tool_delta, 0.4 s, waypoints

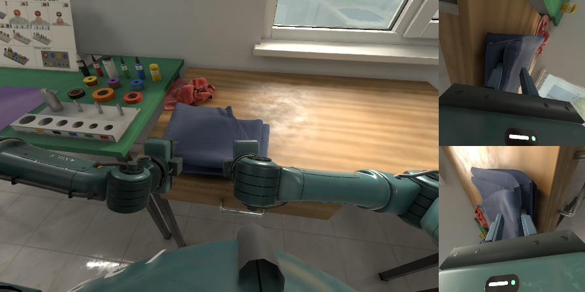R 52 375 311, -1 67 74, 1 74 -67, 35. L -117 371 334, 11 54 84, 7 -84 53, 36. Base. Head 9 46. Camera 1193, 0 72 70, 100 0 0

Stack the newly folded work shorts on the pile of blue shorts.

R500501499500500500501 L500499499500500500501 B451500501 E499500
